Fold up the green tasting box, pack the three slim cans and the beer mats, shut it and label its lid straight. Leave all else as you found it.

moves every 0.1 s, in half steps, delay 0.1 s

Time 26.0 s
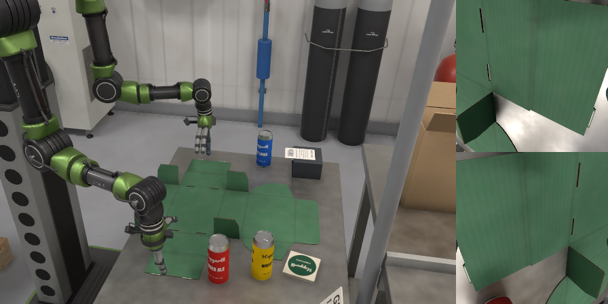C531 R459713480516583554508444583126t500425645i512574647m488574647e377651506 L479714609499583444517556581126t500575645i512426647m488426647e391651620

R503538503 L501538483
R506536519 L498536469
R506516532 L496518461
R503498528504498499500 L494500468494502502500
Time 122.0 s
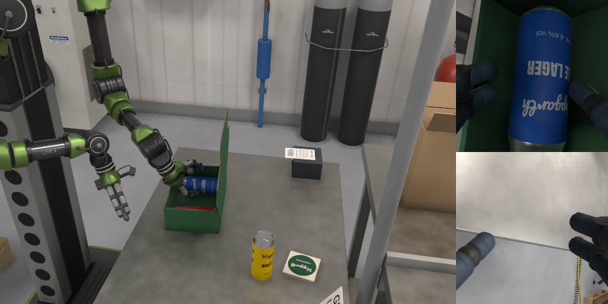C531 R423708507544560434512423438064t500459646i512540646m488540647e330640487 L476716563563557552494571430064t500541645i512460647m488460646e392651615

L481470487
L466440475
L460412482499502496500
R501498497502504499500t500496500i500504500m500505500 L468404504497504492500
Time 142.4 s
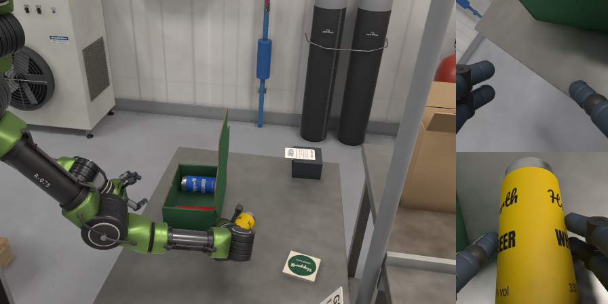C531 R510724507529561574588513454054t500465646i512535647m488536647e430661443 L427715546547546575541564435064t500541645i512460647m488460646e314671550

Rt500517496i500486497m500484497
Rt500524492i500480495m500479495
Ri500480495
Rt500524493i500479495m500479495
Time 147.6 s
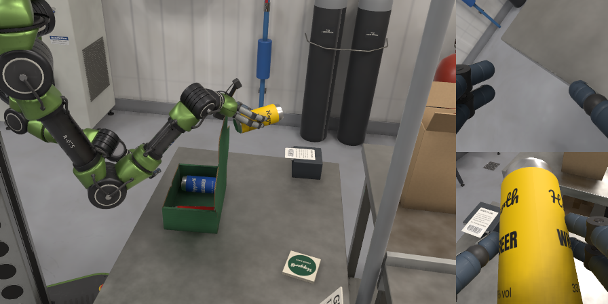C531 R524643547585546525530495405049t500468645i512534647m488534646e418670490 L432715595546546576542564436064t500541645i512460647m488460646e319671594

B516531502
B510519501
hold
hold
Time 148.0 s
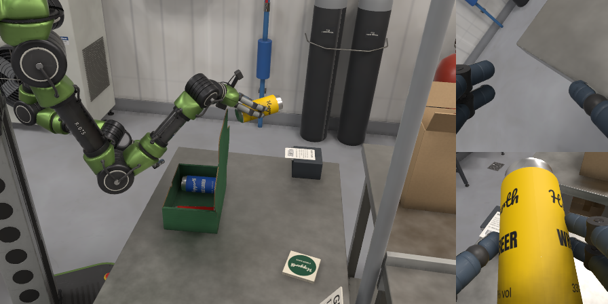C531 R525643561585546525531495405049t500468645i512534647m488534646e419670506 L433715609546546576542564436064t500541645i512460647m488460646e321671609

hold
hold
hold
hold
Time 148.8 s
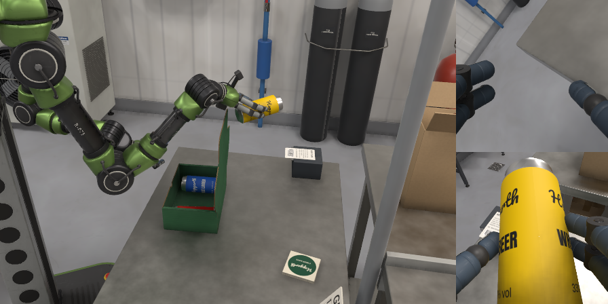C531 R525643560585546525531495405049t500468645i512534647m488534646e420670506 L433715608546546576542564436064t500541645i512460647m488460646e321671609

hold
hold
R477450501504506494500
R451408504509512489500
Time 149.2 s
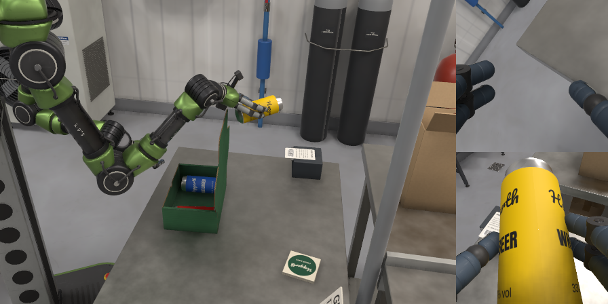C531 R525643560585546525531495405049t500468645i512534647m488534646e420670506 L433715608546546576542564436064t500541645i512460647m488460646e321671609

R408404509515516482500
R374440515516518480500
R352490518518516479500
R348522517516514478500
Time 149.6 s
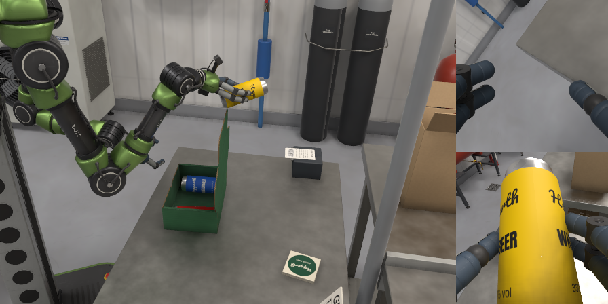C531 R509629562591535520521501402049t500468645i512534647m488534646e413672507 L433715608546546576542564436064t500541645i512460647m488460646e321671609

R351548508512510479500
R358564499509506482500
R371582486504502492500
R387598477501498504500
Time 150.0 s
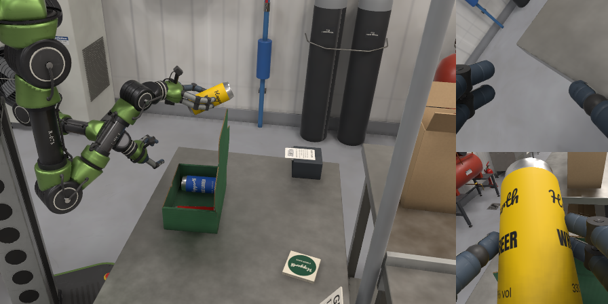C531 R480640562596523516515506401049t500468645i512534647m488534646e379675485 L433715608546546576542564436064t500541645i512460647m488460646e321671609

R411614468500500519500
R437628464497504530500
R466638461496512539500t500522494i500478494
R489644460494518544500
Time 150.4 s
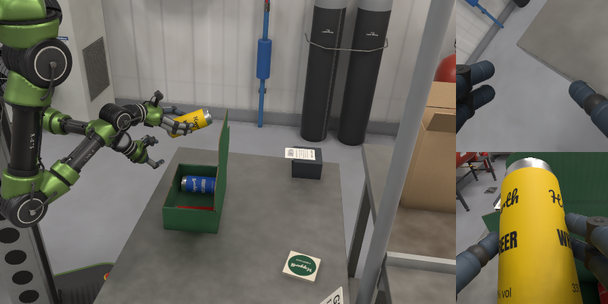C531 R468659557593534515513507401049t500468645i512534647m488534646e368670470 L433715608546546576542564436064t500541645i512460647m488460646e321671609

R509644459492522547500
R523642461492524547500
R535640465491524541500
R539634470491522535500
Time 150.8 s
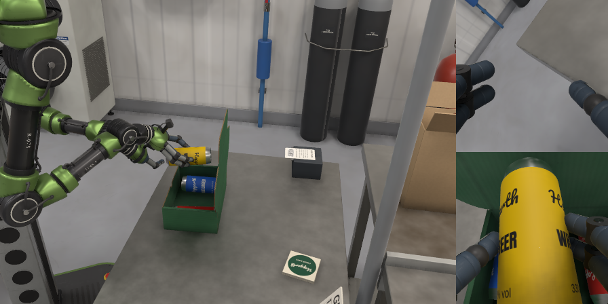C531 R471689549579562500497504400049t500467645i512534647m488534646e366670472 L433715608546546576542564436064t500541645i512460647m488460646e321671609

R530596482493516523500
R516550491
hold
hold
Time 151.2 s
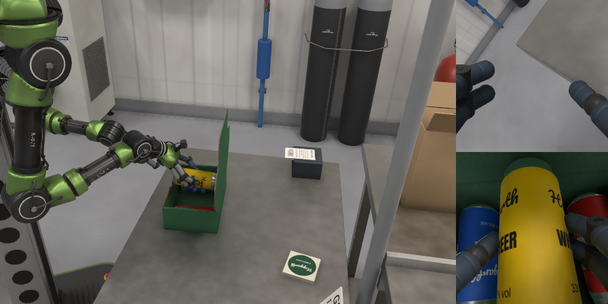C531 R475702547572569492489500401049t500467645i512534646m488534646e368672477 L433715608546546576542564436064t500541645i512460647m488460646e321671609

hold
hold
hold
hold
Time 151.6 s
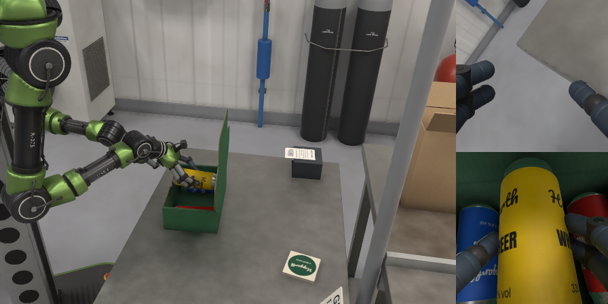C531 R475702547572569492489500401049t500467645i512534646m488534646e368672477 L433715608546546576542564436064t500541645i512460647m488460646e321671609

hold
hold
R499530498
R501562496500498500500
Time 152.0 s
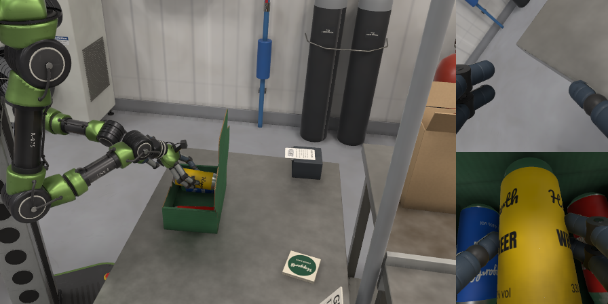C531 R475702547572569492489500401049t500467645i512534646m488534646e368672477 L433715608546546576542564436064t500541645i512460647m488460646e321671609

R502584493
R502580493500498500500
R500566494501498502500
R501550496500500506500
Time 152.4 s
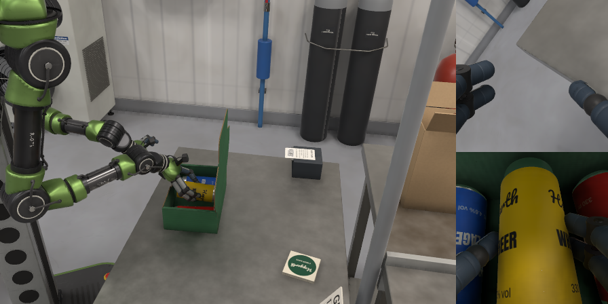C531 R475716546572569493490500400049t500467645i512534646m488534646e367672477 L433715608546546576542564436064t500541645i512460647m488460646e321671609

R501532497502500512500
R502520499502500518500t500517496i500484496m500484497
R502508499501500516500t500506499i500494499m500494499
Rt500499500i500501500m500501500
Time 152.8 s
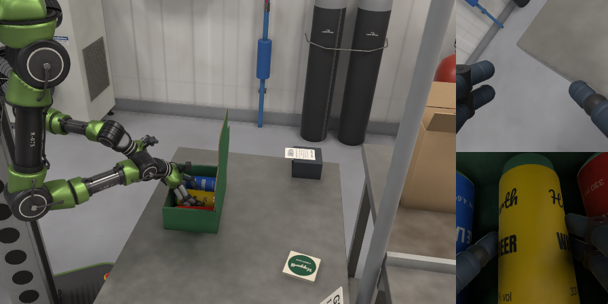C531 R476722545566575494491500400050t500467645i512534646m488534647e368672479 L433715608546546576542564436064t500541645i512460647m488460646e321671609

Rt500498500i500502501m500502500
Rt500498500i500503501m500503500
Rt500497500i500504500m500504500
Rt500495500i500504500m500504500
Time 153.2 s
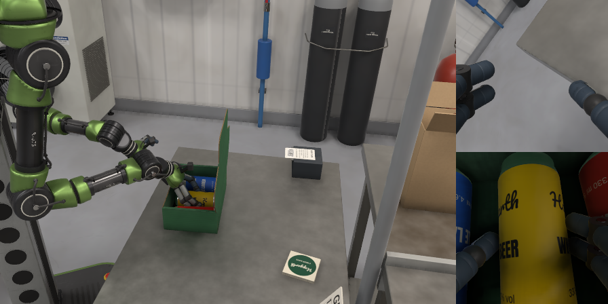C531 R476722545564576494490500400057t500464645i512537647m488538647e369673480 L433715608546546576542564436064t500541645i512460647m488460646e321671609

hold
Ri500501500m500503500
hold
Rt500500501m500503499
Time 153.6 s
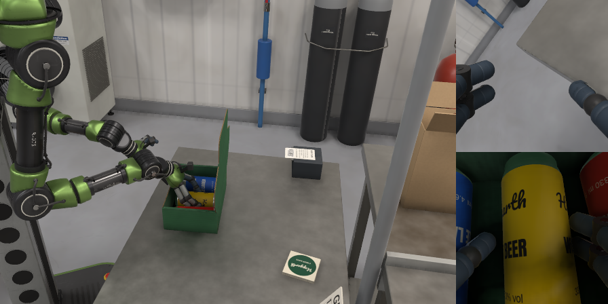C531 R476722545564577494490500400063t500459645i512539647m488539647e369673481 L433715608546546576542564436064t500541645i512460647m488460646e321671609

hold
R497498499
hold
hold
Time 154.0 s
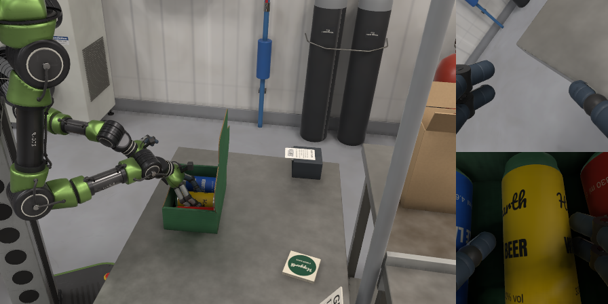C531 R476722545564577494490500400063t500460646i512539647m488540646e369673481 L433715608546546576542564436064t500541645i512460647m488460646e321671609

hold
R481466500m500503500
R466430501
R461398503
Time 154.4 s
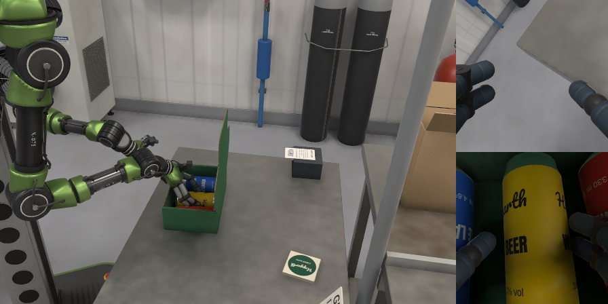C531 R474719545564577494490500400064t500460646i512539647m488541646e369673480 L433715608546546576542564436064t500541645i512460647m488460646e321671609

R468388498497498499500t500495500i500505500m500503501
R479396482475486489500t500487500i500513500m500510501
R487414460449472481500t500479500i500521500m500518500
R491432446427462478500t500480500i500520500m500519500
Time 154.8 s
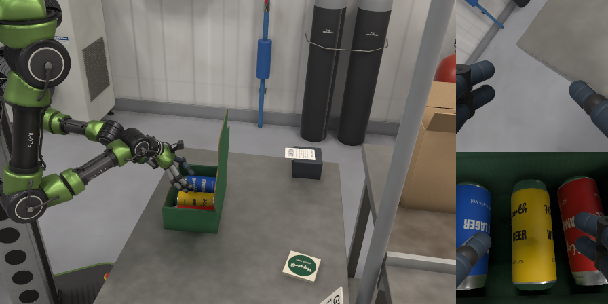C531 R469701544567574491495492400078t500452646i512547647m488548647e367671476 L433715608546546576542564436064t500541645i512460647m488460646e321671609

R493440441417456479500
R495442441411456485500t500494499
R495442441408456491500
R498440437406460497500
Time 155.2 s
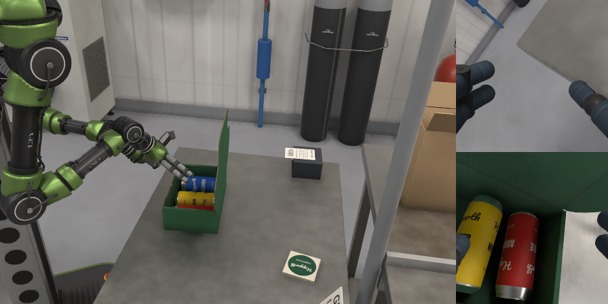C531 R468688532580554476519439423111t500435646i512563647m488564647e367671474 L433715608546546576542564436064t500541645i512460647m488460646e321671609

R504438429406462502500
R516436415407464506500
R528434400408466509500
R549440387417468511500
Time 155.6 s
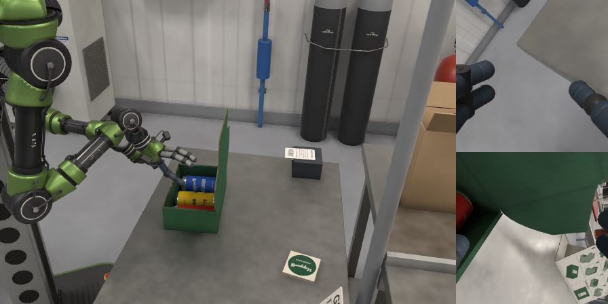C531 R471676517586540469533409474111t500435645i512563647m488564647e369672477 L433715608546546576542564436064t500541645i512460647m488460646e321671609

R566448381427466509500
R583460384437462506500
R595470392441456505500
R602484409444448508500
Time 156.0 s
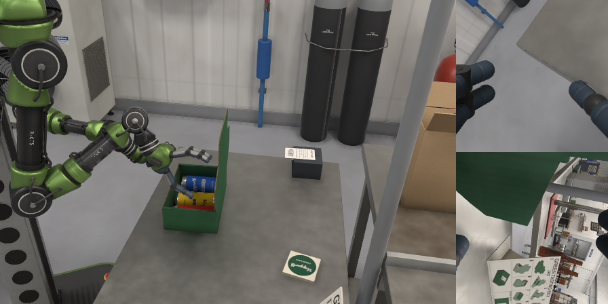C531 R484669498591533476538410521111t500435645i512563647m488564647e369673487 L433715608546546576542564436064t500541645i512460647m488460646e321671609

R605494423443442513500
R606506437444436515500
R604516444442430517500
R604526451442426522500
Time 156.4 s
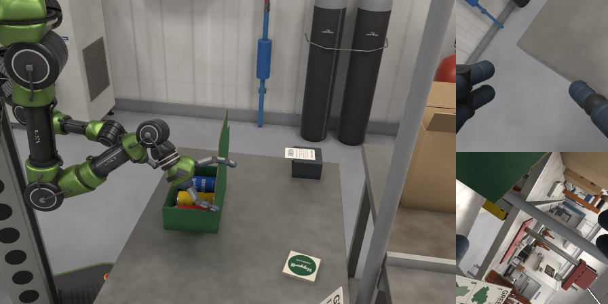C531 R500669488593536496531424558111t500435645i512563647m488564647e376675493 L433715608546546576542564436064t500541645i512460647m488460646e321671609

R602534453441424524500
R601542456441424526500
R600550458441422526500
R599556463442420528500
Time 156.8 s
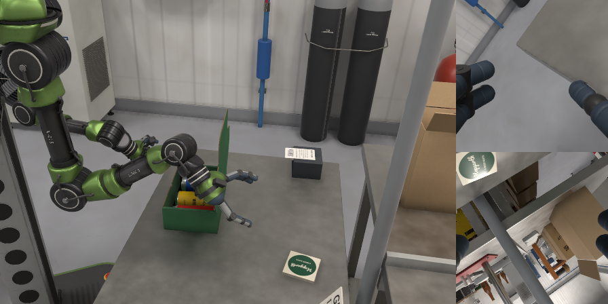C531 R518676480582553522505454589111t500435645i512563647m488564647e394676494 L433715608546546576542564436064t500541645i512460647m488460646e321671609

R598560465444420527500
R598566472444420527500
R598570478446418527500
R596572485446418528500
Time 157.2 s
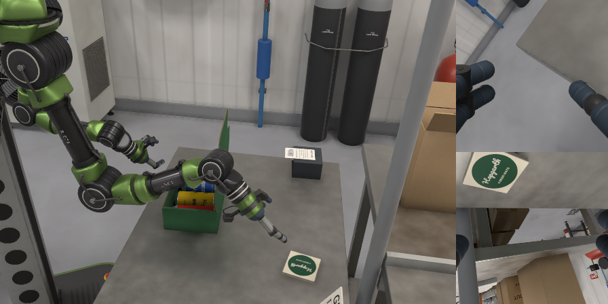C531 R537690475551578535459487590111t500435645i512563647m488564647e421670488 L433715608546546576542564436064t500541645i512460647m488460646e321671609

R594574492449418530500
R588576498449418530500
R579576503448420528500
R563570504449428525500
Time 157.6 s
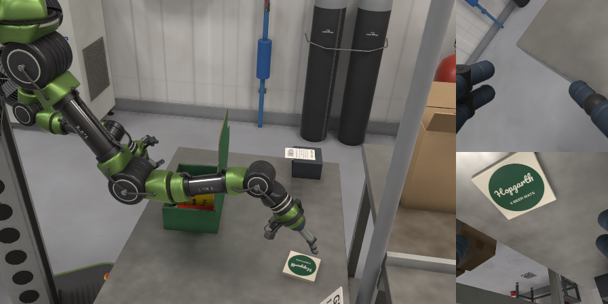C531 R552704473518595525421499561111t500435645i512563647m488564647e443658485 L433715608546546576542564436064t500541645i512460647m488460646e321671609

R546560504457438523500
R524538503471460514500
hold
R501502502
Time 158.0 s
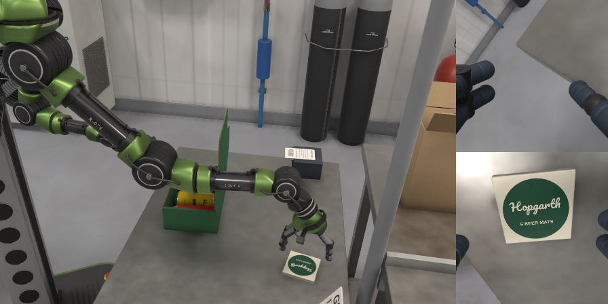C531 R558712473503600509407499536111t500435645i512563647m488564647e453650486 L433715608546546576542564436064t500541645i512460647m488460646e321671609

hold
hold
R498498501500500500500
hold
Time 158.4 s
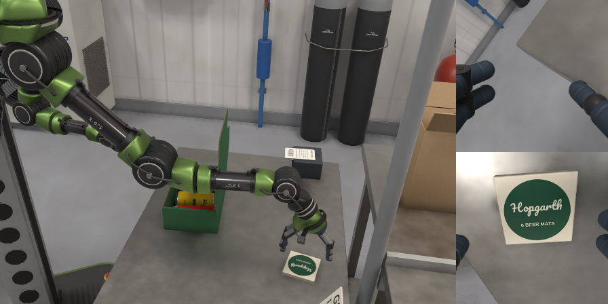C531 R558712473503600508407500536111t500435645i512563647m488564647e454649486 L433715608546546576542564436064t500541645i512460647m488460646e321671609

R493514498t500502501
R485544494500504500500t500506501i500497500m500497500
R482566491500506500500t500502501i500500499m500501500
R485572494t500505501i500497501m500497501
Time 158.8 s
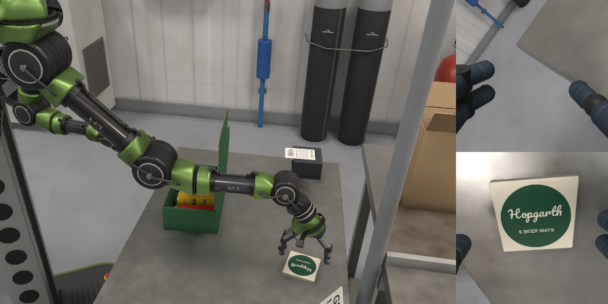C531 R557717473503600508407500537107t500438646i512562647m488563647e454650486 L433715608546546576542564436064t500541645i512460647m488460646e321671609

R493558498t500499500i500499500m500498500
R496540499t500502500i500497501
R498520501t500506501i500494501m500495501
Rt500511501i500492501m500493501
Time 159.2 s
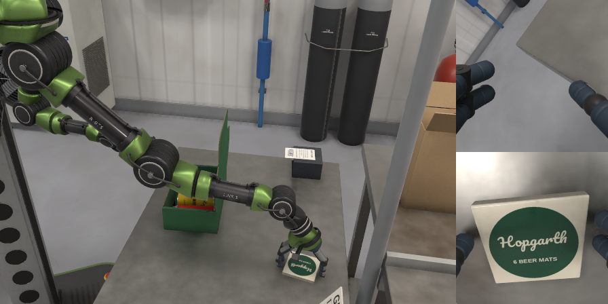C531 R556728472503600508408500538102t500441647i512559648m488560647e455648486 L433715608546546576542564436064t500541645i512460647m488460646e321671609

Rt500497499i500502499m500502499
Rm500503499
Rt500499498i500498499m500499499
Rt500502499i500497499m500497499
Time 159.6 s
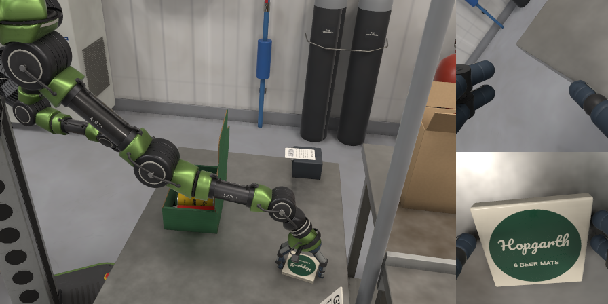C531 R556728472503600508408500538102t500440646i512560647m488560647e455648486 L433715608546546576542564436064t500541645i512460647m488460646e321671609

Rt500504500i500496500
Rt500505500i500495500m500496500
Rt500505500i500495500m500495500
Ri500495500m500495500
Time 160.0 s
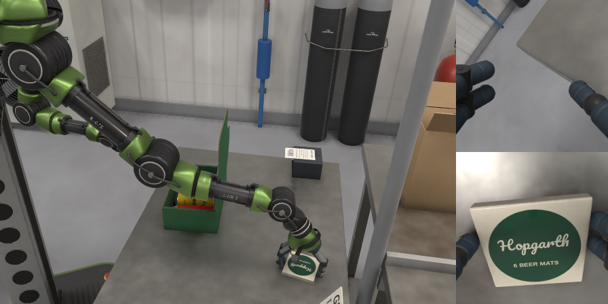C531 R556728472503600508408500538092t500446646i512555647m488555647e455648486 L433715608546546576542564436064t500541645i512460647m488460646e321671609

Rt500499500i500499500m500499500
Rt500504500i500497500m500498500
Rt500510501i500493501m500495501
Rt500514500i500491501m500492501
